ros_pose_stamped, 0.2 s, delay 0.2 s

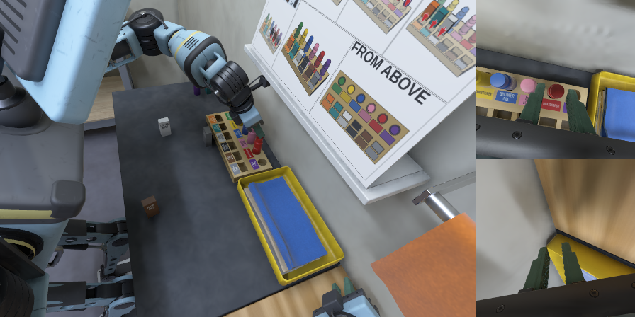R 656 -386 866, 62 49 -61, -71 0 -71, 20. L 638 69 929, 50 -1 -87, 0 -100 1, 32. Base. Camera 348 -407 1440, 29 58 -77, 93 -35 9
right_pose: {position: {x: 0.6559, y: -0.3856, z: 0.8656}, orientation: {x: -0.700, y: 0.563, z: -0.095, w: 0.430}}
right_gripper: {position: 0.0196}
left_pose: {position: {x: 0.6383, y: 0.0689, z: 0.9285}, orientation: {x: 0.967, y: 0.001, z: 0.257, w: 0.006}}
left_gripper: {position: 0.0319}
base: {forward: 0.0000, left: 0.0000, turn_left: 0.000}

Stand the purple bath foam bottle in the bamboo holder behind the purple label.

right_pose: {position: {x: 0.6559, y: -0.3854, z: 0.8656}, orientation: {x: -0.700, y: 0.563, z: -0.095, w: 0.429}}
left_pose: {position: {x: 0.6221, y: 0.1250, z: 0.9383}, orientation: {x: 0.967, y: 0.002, z: 0.256, w: 0.005}}
base: {forward: 0.0000, left: 0.0002, turn_left: 0.000}
